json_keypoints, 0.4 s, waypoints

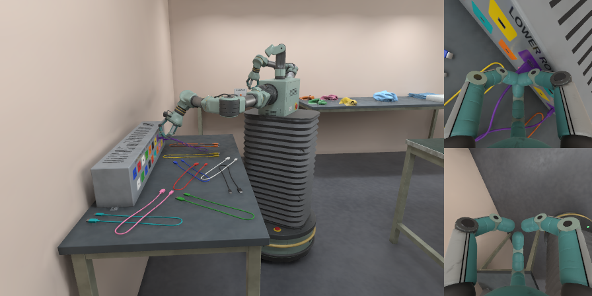R 418 -412 269, 35 -13 -93, -87 32 -37, 13, tips 0 -14 133, 12 7 133, -12 7 133. L 416 639 108, 39 42 -82, 75 36 55, 0, tips 0 6 133, 6 -2 134, -6 -3 134. Base. Camera -592 1688 487, 50 -81 -30, -85 -52 -2
{"right": {"points": [376.3, -397.2, 380.3, 432.4, -417.5, 274.9, 403.9, -407.0, 262.8], "thumb": [0.0, -14.5, 132.6], "index": [12.4, 7.1, 132.6], "middle": [-12.4, 7.2, 132.7]}, "left": {"points": [369.1, 587.8, 206.4, 423.4, 642.2, 113.7, 408.3, 634.9, 102.7], "thumb": [0.0, 5.9, 133.0], "index": [6.3, -2.5, 134.0], "middle": [-5.8, -2.8, 133.9]}, "base": [0.0, 0.0, 0.000]}

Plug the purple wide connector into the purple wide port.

{"right": {"points": [377.2, -396.6, 380.2, 433.3, -417.1, 274.8, 404.4, -406.6, 262.6], "thumb": [0.0, -14.6, 132.6], "index": [12.1, 7.0, 132.3], "middle": [-12.1, 7.0, 132.3]}, "left": {"points": [381.4, 598.4, 205.6, 447.0, 659.3, 122.8, 414.6, 644.1, 97.5], "thumb": [0.0, -12.1, 116.2], "index": [-21.2, 12.1, 104.5], "middle": [21.2, 12.4, 104.6]}, "base": [0.1, 0.1, 0.000]}
